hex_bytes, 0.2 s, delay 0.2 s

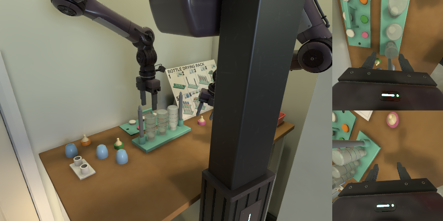R 173 440 909, -27 96 13, 96 28 -9, 53. L -80 372 880, 0 100 0, 67 0 -74, 65. Base. Camera 556, -1 41 91, 100 1 0

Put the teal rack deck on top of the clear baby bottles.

8008008008008008008388F665F79E7FA7FC81888B800800800
